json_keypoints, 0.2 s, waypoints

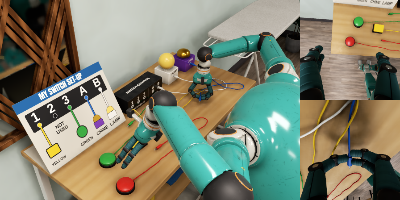R 433 -258 812, -5 9 -99, -88 -48 0, 3, tips 0 -12 129, 12 8 130, -12 9 131. L 327 351 1024, 39 1 -92, 1 -100 -1, 126, tips 0 75 145, 12 -74 147, -12 -74 147. Base. Camera -132 873 1725, 49 -63 -60, -79 -61 -1
{"right": {"points": [438.8, -269.5, 931.7, 443.4, -252.9, 812.4, 423.0, -264.0, 812.4], "thumb": [0.0, -11.8, 129.1], "index": [11.5, 7.7, 129.8], "middle": [-11.5, 9.2, 130.6]}, "left": {"points": [279.3, 349.4, 1134.0, 327.1, 277.7, 1023.1, 326.2, 423.8, 1024.5], "thumb": [0.0, 75.1, 145.4], "index": [11.5, -74.1, 146.5], "middle": [-11.5, -74.1, 146.5]}, "base": [0.0, 0.0, 0.000]}

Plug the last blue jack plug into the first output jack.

{"right": {"points": [445.6, -263.9, 942.3, 452.2, -248.0, 823.1, 433.6, -255.4, 822.7], "thumb": [0.0, 3.1, 118.9], "index": [11.5, -4.1, 122.8], "middle": [-11.5, -4.8, 122.4]}, "base": [0.3, 0.0, 0.000]}
